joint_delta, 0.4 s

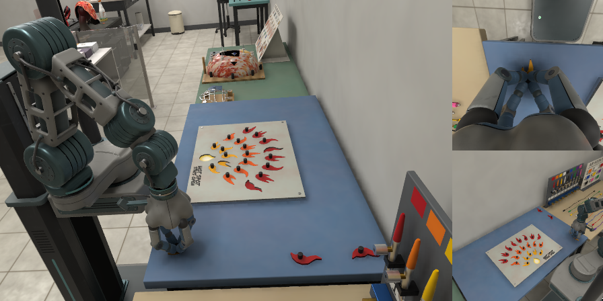R joints 105 -85 7 134 0 38 -67, 273 -256 24, 0 0 -100, 68 73 0, 6, tips 0 -12 157, 14 0 156, 0 12 157, -11 0 157. Torso joints 582. Base. Camera 459 -831 642, -7 84 -53, 100 2 -9

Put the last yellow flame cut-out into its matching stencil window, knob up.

R478470433498500568455494t500511494i485500491m500484491r515500491 B500500500
